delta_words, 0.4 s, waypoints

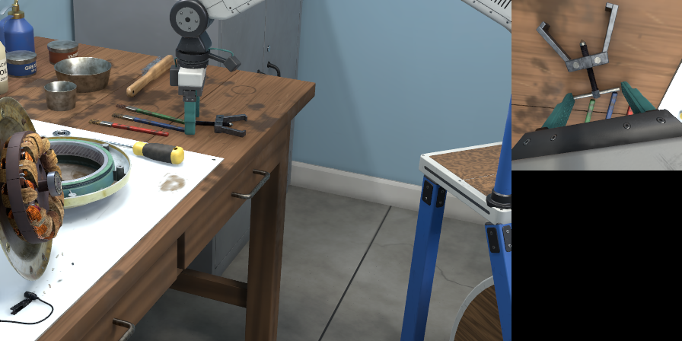R -103 671 1644, 0 100 0, -3 0 -100, 86. Camera 686, 2 43 90, 100 -4 0

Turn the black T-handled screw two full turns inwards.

R down 3 tipaway 0 close 3
